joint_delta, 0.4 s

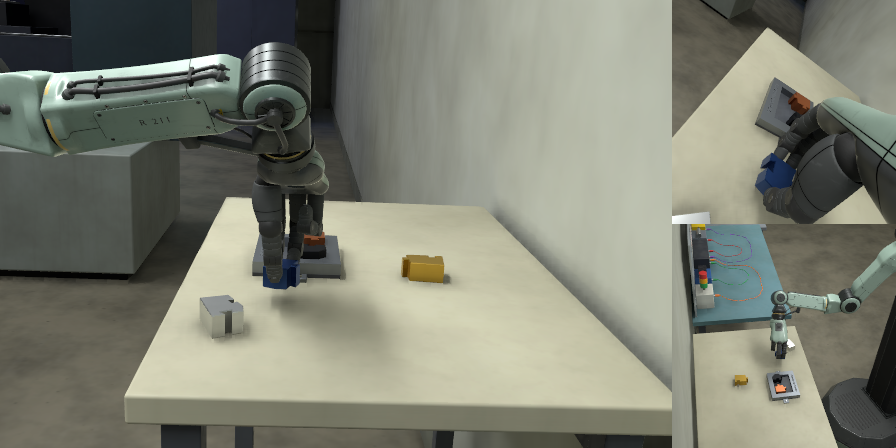R joints 21 26 74 39 -95 -80, 640 -71 917, 2 2 -100, 42 90 3, 34, tips 20 28 149, 30 82 150, 8 82 150, -13 49 72. Torso joints 755. Camera 444 -908 1195, 29 92 -26, 96 -29 5

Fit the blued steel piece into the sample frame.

R432438646411611812485t502527492i499485496m500486495r500501497
